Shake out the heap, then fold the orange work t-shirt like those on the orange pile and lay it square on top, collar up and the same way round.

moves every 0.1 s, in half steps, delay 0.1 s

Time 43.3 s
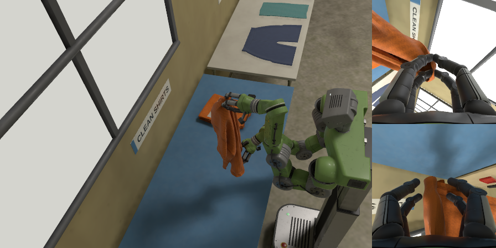C549 R523894517426564480526500403054t518465647i518535647m482535647r482465647e626906529 L512753499426534558454412493000t518503646i518494648m482494645r482505645e568808458

R504498500
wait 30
Rt500501500i500499500m500499500r500501500
R504498502t500505500i500495500m500495500r500505500
R506496502
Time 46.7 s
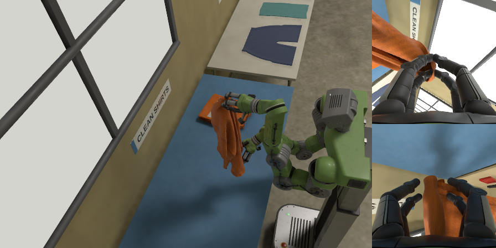C549 R523894518426564480526500403054t518465647i518535647m482535647r482465647e626906529 L512753499426534558454412493000t518503646i518494648m482494645r482505645e568808458

R506496502t500507500i500493500m500493500r500507500
R503496503
Rt500505500i500495500m500495500r500505500
R504498502t500505500i500495500m500495500r500505500
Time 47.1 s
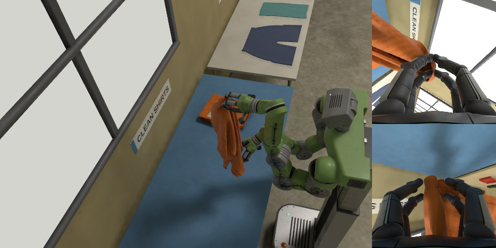C549 R524893518426564480526500403040t518472647i518528647m482528647r482472647e626906530 L512753499426534558454412493000t518503646i518494648m482494645r482505645e568808458

Rt500504499i500495499m500495499r500505499
R503498499t500513496i500482494m500482494r500518494
Rt500504500i500496500m500496500r500504500
Rt500502501i500498501m500498501r500502501
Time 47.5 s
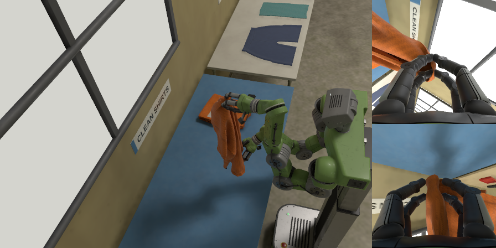C549 R524893518426564480526500403019t518482644i518517644m482517644r482483644e626906530 L512753499426534558454412493000t518503646i518494648m482494645r482505645e568808458

Rt500500502i500501503m500501503r500499503
Rt500503501i500498501m500498501r500502501
Rt500504500i500496500m500496500r500504500
Rt500504500i500495500m500495500r500505500
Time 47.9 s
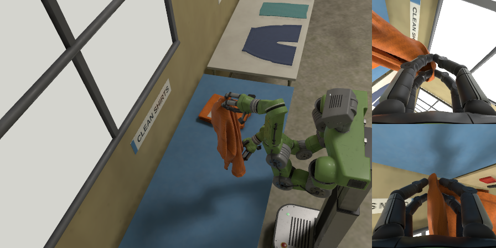C549 R524893518426564480526500403017t518483647i518517646m482517646r482483646e626906530 L512753499426534558454412493000t518503646i518494648m482494645r482505645e568808458

Rt500505500
Ri500496500m500496500r500504500
Rt500504500i500495500m500495500r500505500
Rt500505500i500495500m500495500r500505500
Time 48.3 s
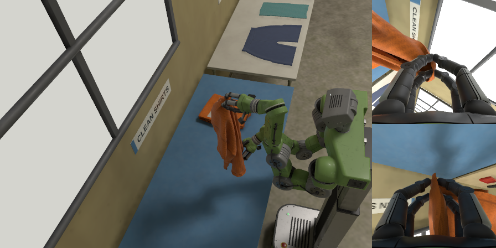C549 R524893518426564480526500403008t518488646i518512646m482512646r482488646e626906530 L512753499426534558454412493000t518503646i518494648m482494645r482505645e568808458

Ri500495500m500495500r500505500
Rt500505500i500495500m500495500r500505500
Rt500505500i500495500m500495500r500505500
Rt500506499i500494499m500494499r500506499
Ri500495499m500492499r500508499
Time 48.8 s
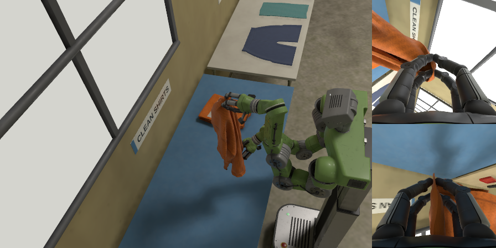C549 R524893518426564480526500403001t518492648i518509648m482508648r482491648e626906530 L512753499426534558454412493000t518503646i518494648m482494645r482505645e568808458

Rt500506497i500492497m500493497r500507497
Rt500520490i500473485m500474485r500527485
Rt500531480i500458470m500458469r500542469
Rt500537473i500451459m500452458r500549458
Rm500452459
Rr500548459
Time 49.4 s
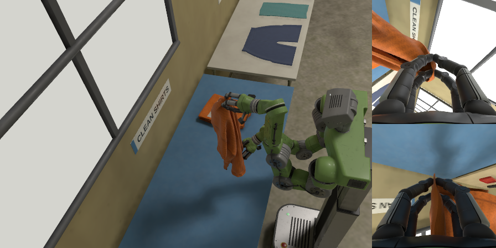C549 R524893518426564480526500403000t518493647i518509648m482508648r482492648e626906530 L512753499426534558454412493000t518503646i518494648m482494645r482505645e568808458

Ri500451460
hold
hold
Rt500536474
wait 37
R506476526515496506500 L497518477495496502500
R512452555528490510500 L489540452490492504500
R515442564532488511500 L485550442489492506500e481548477
R513444562532488511500e488490508 L483550441487492505500e473548480
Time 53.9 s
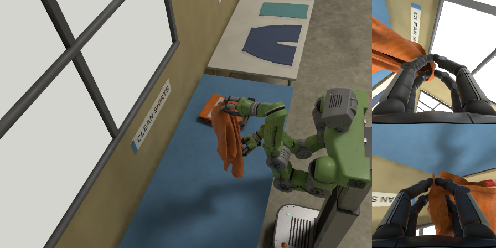C549 R525887526424563484530514406000t518493647i518509648m482508648r482492648e624904531 L510759493423535554456410495000t518503646i518494648m482494645r482505645e567815455

R513444564534488512500e489478517 L482550443488490504500e473546480
R512444566534486512500e494482508 L484548444488490504500e481546477
R514446566532486511500e496486509 L486548445488490504500e485546474
R515444564532488511500e495486511 L486548445488490504500e489546474
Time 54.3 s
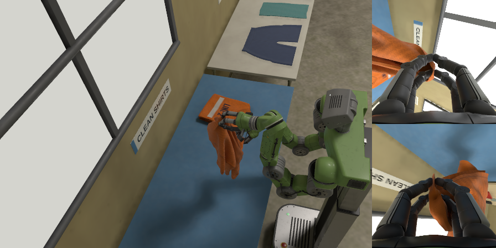C549 R527875540419559491537539416000t519493647i518509648m482508648r482492648e622899535 L506770480418536545460408500000t518503646i518494648m482494645r482505645e562825450

R513442564532488511500 L486548445487490505500
R512444561532488511500 L485550446488492504500
R511438546533490509500 L489556454490496498500e489546474
R511432526532490507500 L491562464494498493500
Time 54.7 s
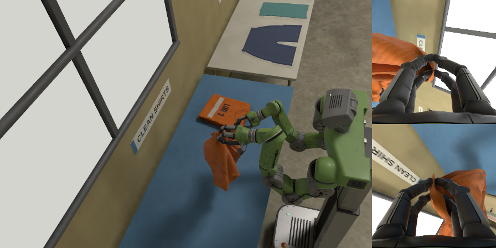C549 R529863554415553497540560431000t519493647i518509648m482508648r482492648e619894540 L502781468415537537463407506000t518503646i518494648m482494645r482505645e560836443

R508430516531492504500 L491562470497498492500
R508430516531492504500 L491562470497500492500
R509428515531492504500 L493562471497500492500
R510428517531492504500 L493564469497500492500
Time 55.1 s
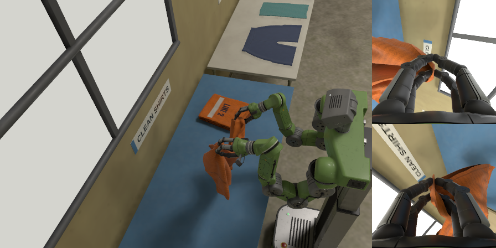C549 R531848558414551503542575450000t519493647i518509648m482508648r482492648e613885543 L500795462416542535458410508000t518503646i518494648m482494645r482505645e560847438

R510430517531492504500 L494564472497500492500
R510430517531492504500e473460517 L493562471495500491500e506526490
R508430516531490504500 L493562471495500491500e514540482
R508430516533490505500e475458520 L493564471497500492500e511524489
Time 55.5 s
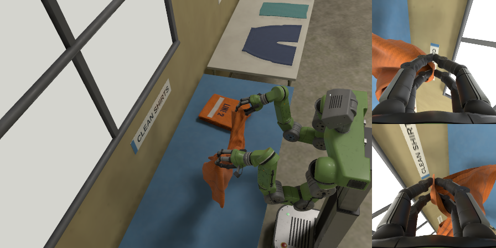C549 R532833562412547509543586471000t519493647i518509648m482508648r482492648e608875547 L498809455419548534453412511000t518503646i518494648m482494645r482505645e562856434

R510430517531492504500 L493564471499500493500e512546481
R510434517528492505500 L494560474499500493500e509544484
R507458509518494503500 L497536481
hold
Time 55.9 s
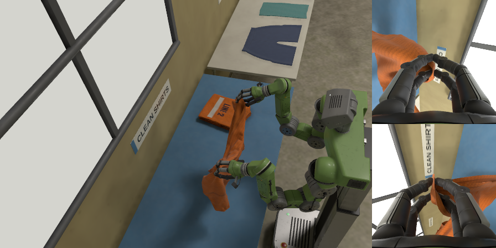C549 R533819566410543512542590493000t519493647i518509648m482508648r482492648e605866550 L496823450421552533449415512000t518503646i518494648m482494645r482505645e565865430

hold
R504500502 L504498502
hold
hold
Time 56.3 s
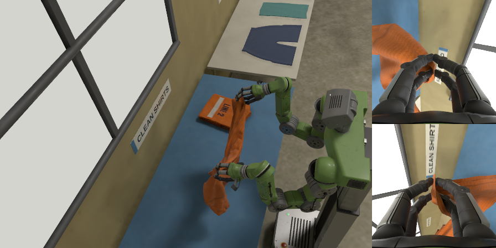C549 R533818566410542513542591494000t519493647i518509648m482508648r482492648e605866550 L496823449422553533448415512000t518503646i518494648m482494645r482505645e565865430

hold
hold
hold
hold
